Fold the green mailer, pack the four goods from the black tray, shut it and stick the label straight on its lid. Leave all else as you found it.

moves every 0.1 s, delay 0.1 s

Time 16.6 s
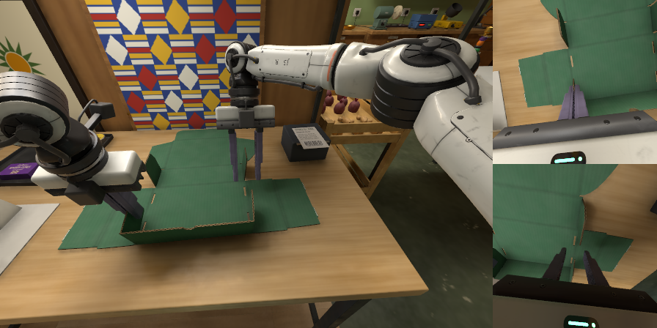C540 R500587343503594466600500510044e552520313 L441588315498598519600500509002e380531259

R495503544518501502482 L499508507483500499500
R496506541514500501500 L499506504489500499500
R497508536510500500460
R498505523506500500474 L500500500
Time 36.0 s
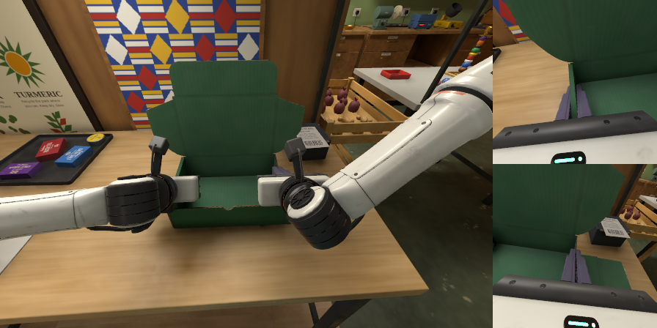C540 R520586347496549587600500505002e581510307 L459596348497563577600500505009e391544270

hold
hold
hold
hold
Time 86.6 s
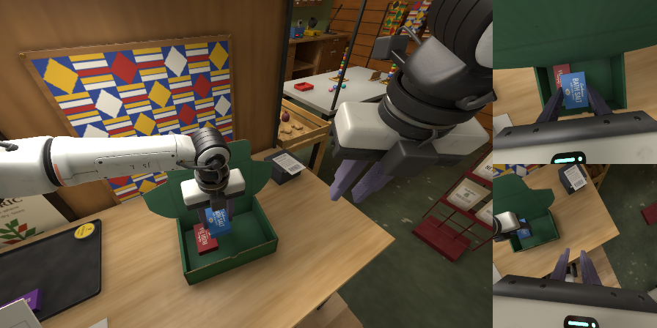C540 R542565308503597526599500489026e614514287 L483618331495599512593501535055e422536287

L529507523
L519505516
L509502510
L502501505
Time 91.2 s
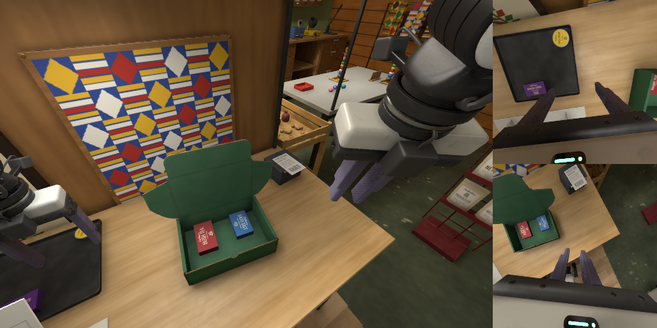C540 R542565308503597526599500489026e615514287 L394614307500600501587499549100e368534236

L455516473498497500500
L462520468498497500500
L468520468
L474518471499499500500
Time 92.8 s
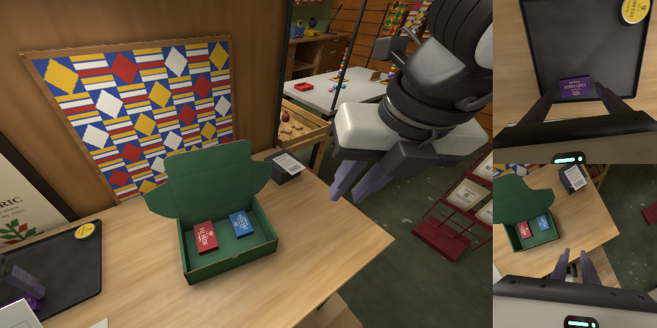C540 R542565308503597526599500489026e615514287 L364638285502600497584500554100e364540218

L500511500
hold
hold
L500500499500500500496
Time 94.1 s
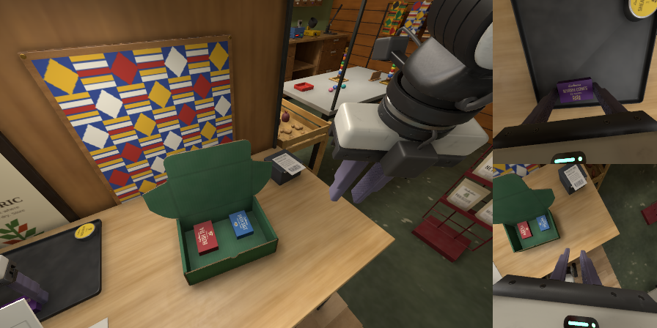C540 R542565308503597526599500489026e614514287 L364643285502600497584500554088e365542220

hold
L500500500500500500496
hold
L500500500500500500496
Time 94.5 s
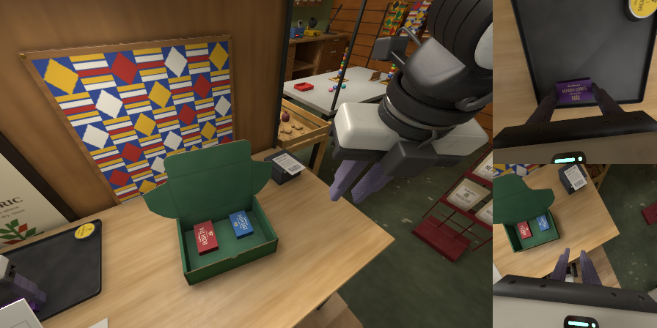C540 R542565308503597526599500489026e614514287 L364643285502600497584500554079e365542220

hold
L500500500500500500496
hold
L500500500500500500496
L500500500500500500505
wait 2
L500484501
L501468502
L506464506
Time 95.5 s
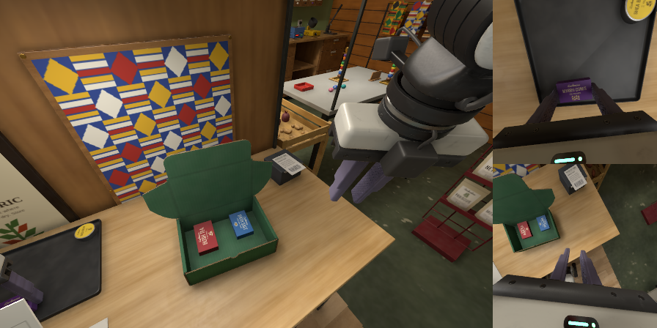C540 R542565308503597526599500489026e615514287 L364639285501600498584500554078e365541219

L511467512
L518469522499502500500
L525472529499503500500
Re499500500 L531475531500503500500e505490530
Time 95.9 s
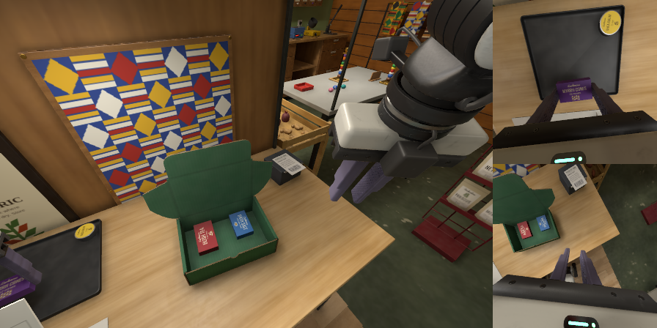C540 R542565308503597526599500489026e615514287 L371624292501600497585500552078e365538220

L535477530500503499500
L542481526500504499500
L548487522500504500500
L553490518500504500500
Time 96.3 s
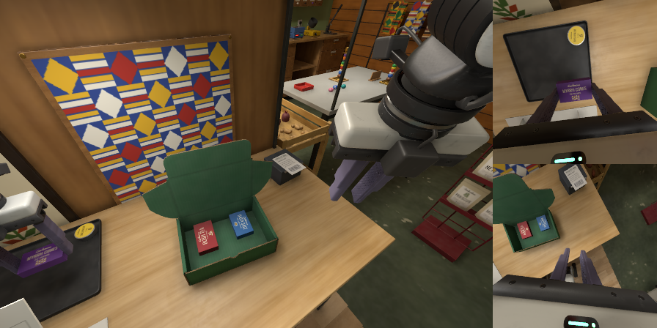C540 R542565308503597526599500489026e614514287 L388615305501600497588500548078e367535233

L556491516500504499500
L557493512500504499500e514493530
L557496508500504499500e516493530
L557498502501504500500e516495527
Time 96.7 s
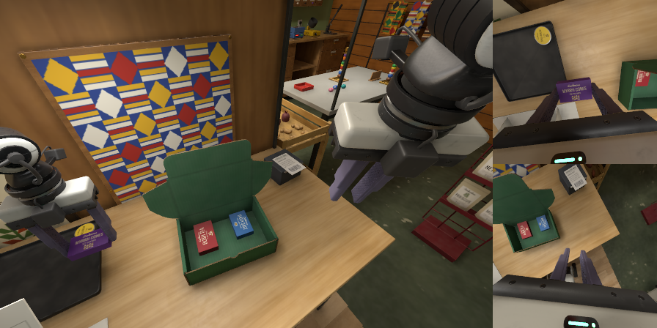C540 R542565308503597526599500489026e614514287 L412611311501600496591501542078e373532247

L558500498501504500500
L558502497500503499500
L558506497499502499500
L558508501500502499500
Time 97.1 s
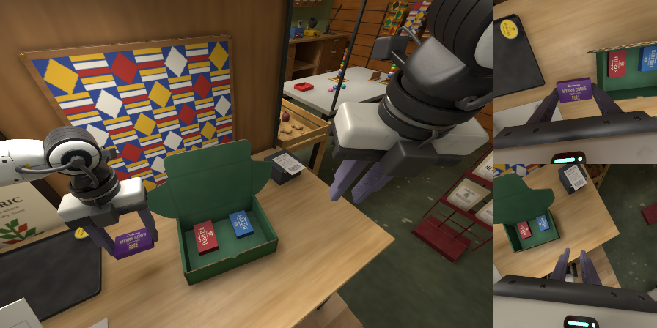C540 R542565308503597526599500489026e614514287 L438612310501600497593501538078e381531260

L558509505e536502534
L556511507500501499500
L552512509
L545512509
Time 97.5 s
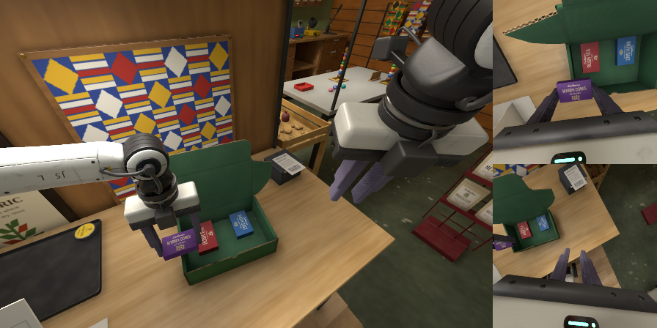C540 R542565308503597526599500489026e614514287 L463617312501600496593501536078e397533275

L536512508
L523509506
L512505503
L505501501
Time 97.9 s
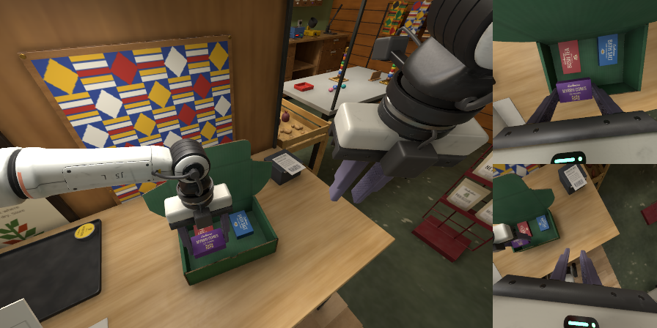C540 R542565308503597526599500489026e614514287 L477621315501600496593500536078e410537283

hold
hold
hold
L501516498
L502532497
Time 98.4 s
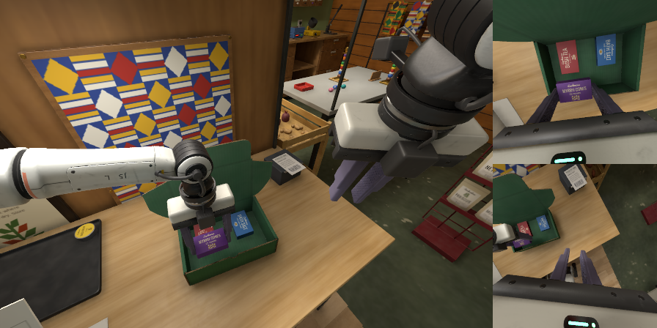C540 R542565308503597526599500489026e614514287 L477621315502600497593500536078e411537283

L502537497
L501534499
L500530500
L500525500
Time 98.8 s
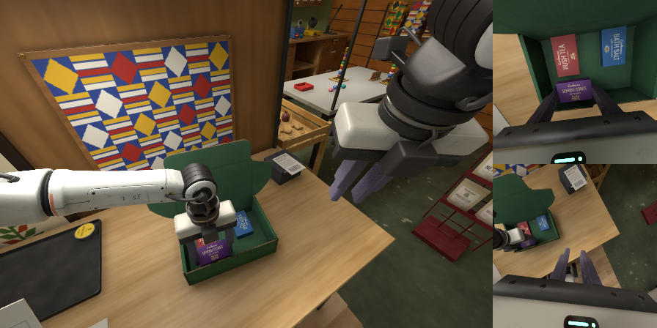C540 R542565308503597526599500489026e614514287 L478636314501600496593500536078e414545284

L499516502
L499508503501500500510
L499502502500500500509
L500500501500500500500
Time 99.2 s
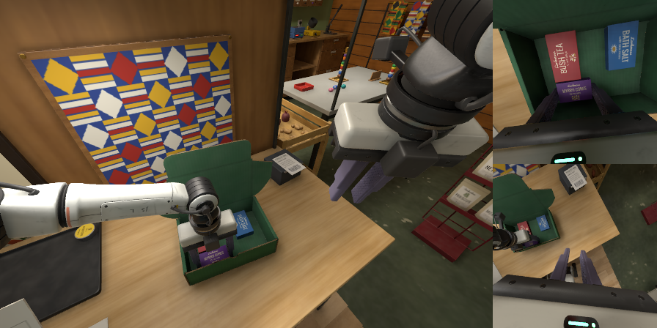C540 R542565308503597526599500489026e614514287 L478644315501600497593500536078e415549284

hold
L500500500
hold
hold
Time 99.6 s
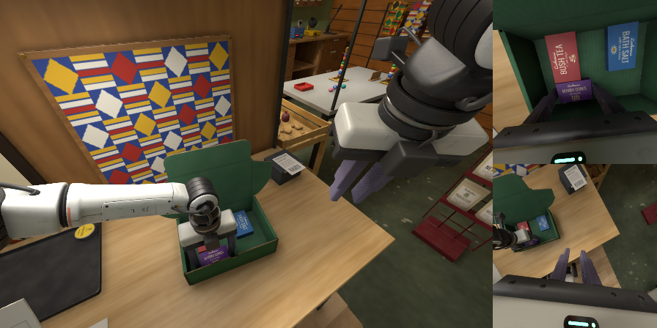C540 R542565308503597526599500489026e614514287 L478644315501600497593500536087e415550284

hold
L500478499
L500457498
L496451497
L489455495e485472496
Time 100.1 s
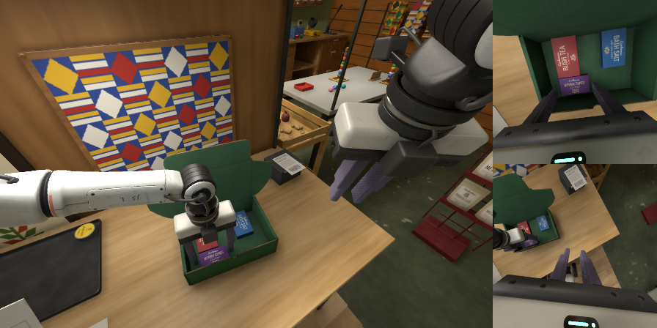C540 R542565308503597526599500489026e614514287 L478632315502600497593500536087e413544284

L476461493
L464469492
L454478496500499500500
L446485503500499501494
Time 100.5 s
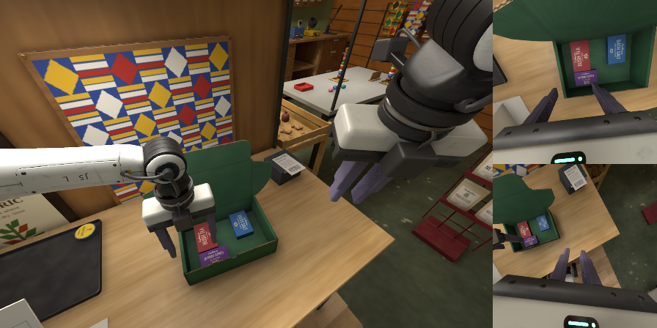C540 R542566308503597526599500489026e615515287 L465616312502600498593499536087e402534279

L442491508501499501500
L441494511501498501484
L440497510501497502500
L440498508502497502500e476497472
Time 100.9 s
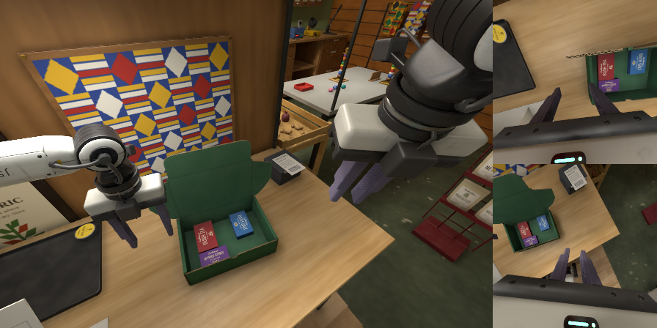C540 R542566308503597526599500489026e615515287 L440612316501600499592499538071e387532266

L441500507503497502500e479498473
L442501510503497502500e483500476
L444503517502497502500
L447505525502497502500
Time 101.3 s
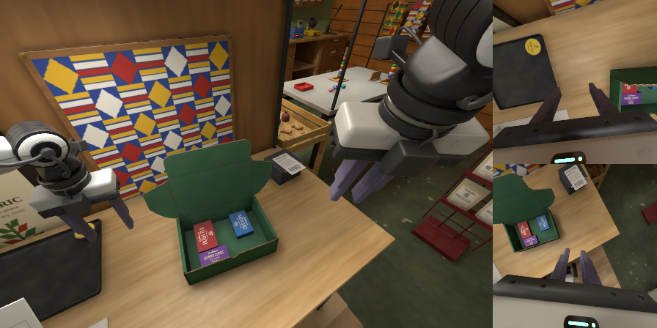C540 R542565308503597526599500489026e615514287 L414612320499600503590500543071e377531255

L449507531502498502500
L450509532503498502500
L453513527503498502500
L456518519503498502500
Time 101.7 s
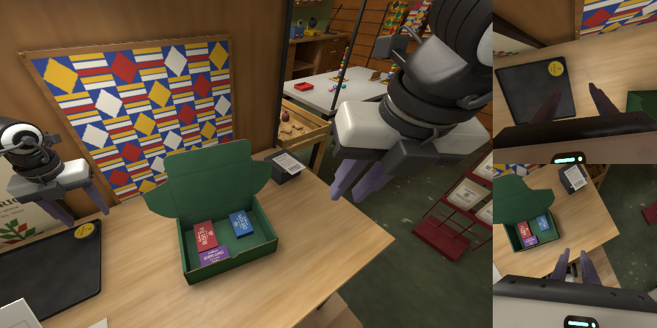C540 R542565308503597526599500489026e614514287 L391615332497600506589500546071e378534255

L462523510502498501500
L468525503502498501500
L479519500
L489510500
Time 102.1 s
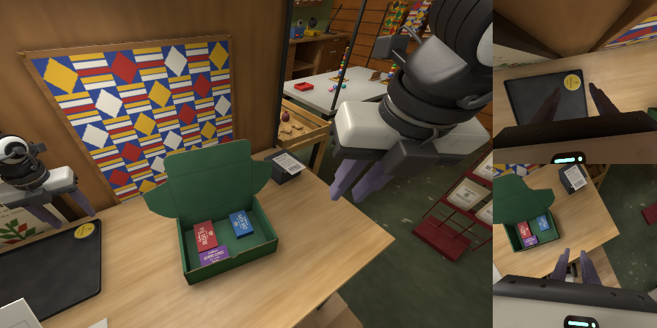C540 R542565308503597526599500489026e615514287 L375625336496600508588500548071e379540257

L496504500501499501500
hold
hold
hold
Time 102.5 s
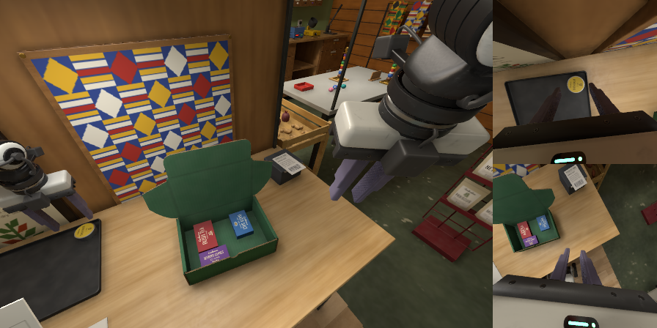C540 R542565308503597526599500489026e614514287 L373626336495599509587500549071e378541257

L499514501498500499500
L499528502495500498500
L500530501496500498500
L499523500
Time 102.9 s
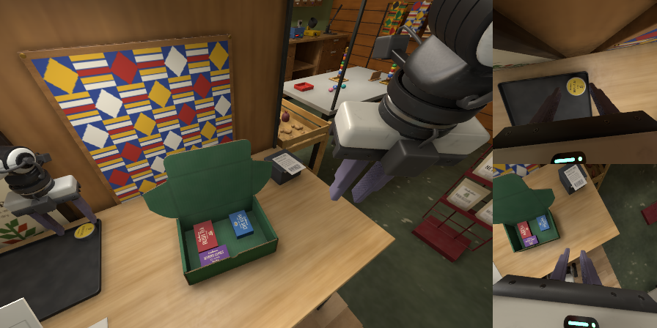C540 R542565308503597526599500489026e614514287 L373634336497600505587500549071e382545260

L499515499
L499509500
L498505499
L496502498
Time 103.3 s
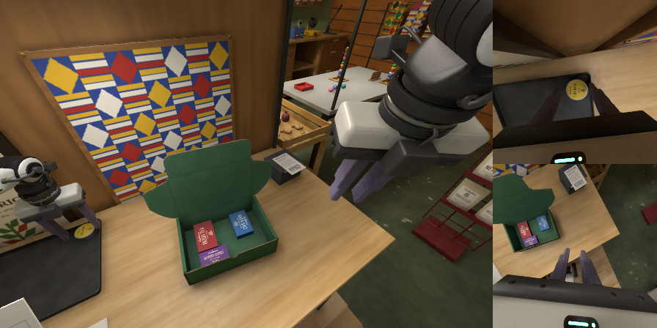C540 R542565308503597526599500489026e614514287 L372640336497600505587500549071e384549262

L493500496
L493500496
L494502497
L495503498
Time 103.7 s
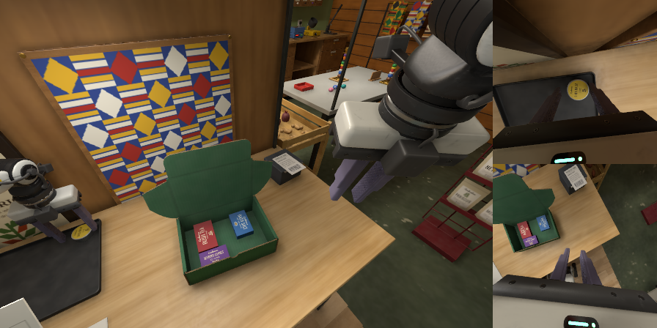C540 R542565308503597526599500489026e614514287 L370641335497600505587500549071e383549261

L497505498
L498506499
hold
hold
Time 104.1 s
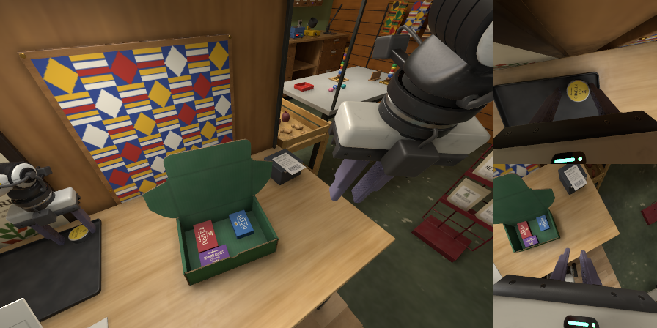C540 R542565308503597526599500489026e614514287 L369643334497600505587500549071e383550261

hold
L500500500500501500496
hold
L500500500500500500496
hold
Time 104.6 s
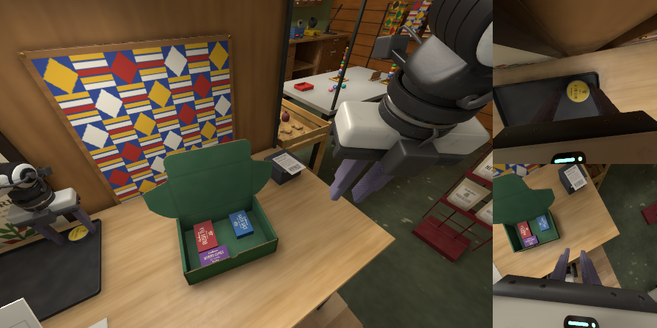C540 R542565308503597526599500489026e614514287 L369643334497600505588500548071e383550261

hold
L500500500500500500496
hold
L500500500500500500496
hold
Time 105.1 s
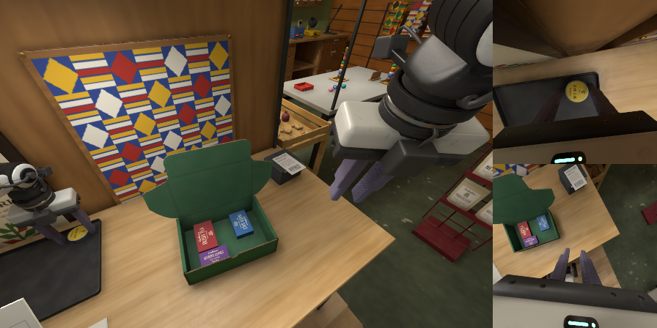C540 R542565308503597526599500489026e614514287 L369643334497600505588500548067e383550261

L500500500500500500496
hold
L500500500500500500496
hold
L500500500500500500496
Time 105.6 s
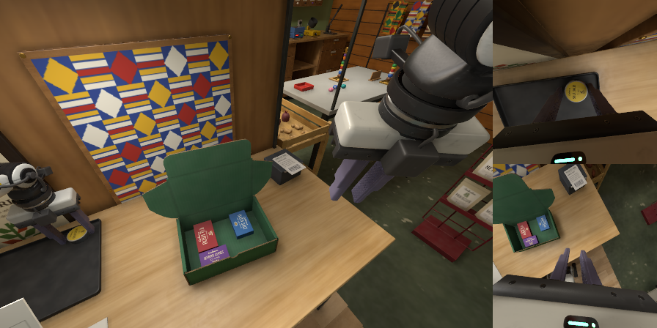C540 R542565308503597526599500489026e614514287 L369643334497600505588500548059e383550261

hold
L500500500500500500496
hold
L500500500500500500496
L500500500500500500505
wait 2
L501484500
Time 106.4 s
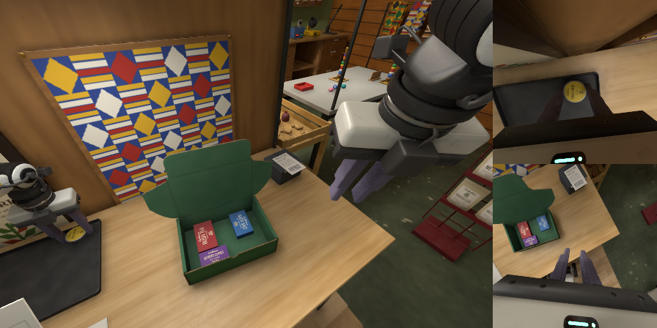C540 R542565308503597526599500489026e614514287 L369643334497600505588500548054e383550261

L502467500
L508459500e492477495
L516461500500501500500e493476494
L527463500500502500500
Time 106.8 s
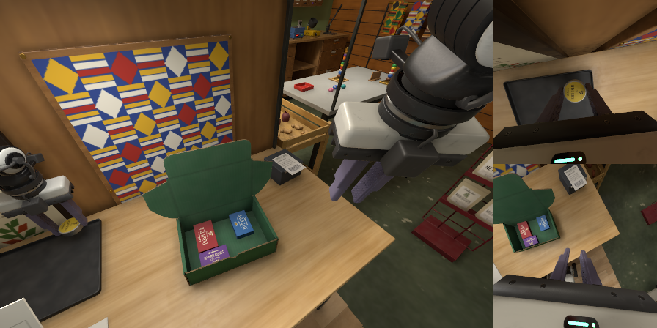C540 R542565308503597526599500489026e614514287 L371629334497600505588500548054e380544259

L536466497499503499500
L543472490499503499500
L547480481499503499500
L550487474500503499500
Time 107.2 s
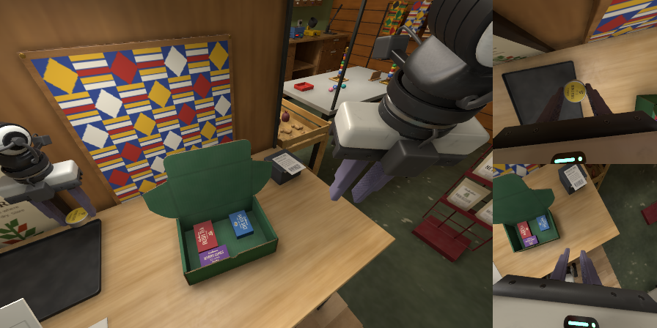C540 R542565308503597526599500489026e614514287 L388615331497600505590500545054e377535255

L552491470499503499500
L554493470499503499500
L556495472499503499500e501493501
L558498476499503499500e508493512
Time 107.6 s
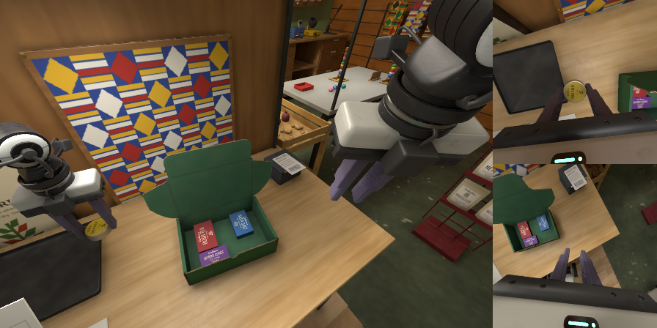C540 R542565308503597526599500489026e614514287 L411611319497600506591500540054e375532251

L560501482
L561502489499502499500
L561503495500502499500
L561505502500502500500
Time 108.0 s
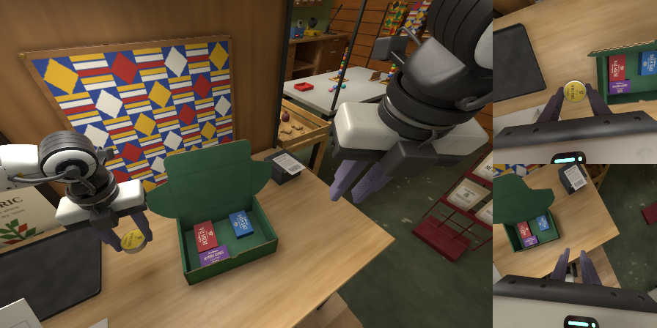C540 R542565308503597526599500489026e614514287 L437612312498600505593500537054e380531259

L561507508
L561507513e545503537
L560507514e547502532
L559507514
